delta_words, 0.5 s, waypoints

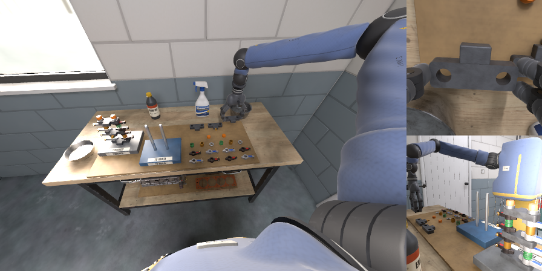R 192 562 721, -1 100 0, -100 -1 -10, 95, tips 0 -60 177, 15 58 178, -15 58 178. Base. Head -15 45. Camera 655, 0 72 70, 100 0 0

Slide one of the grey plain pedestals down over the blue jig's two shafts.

R left 154 up 89 near 72 tipaway 0 close 15t500516500i500487500m500487500 B500500500
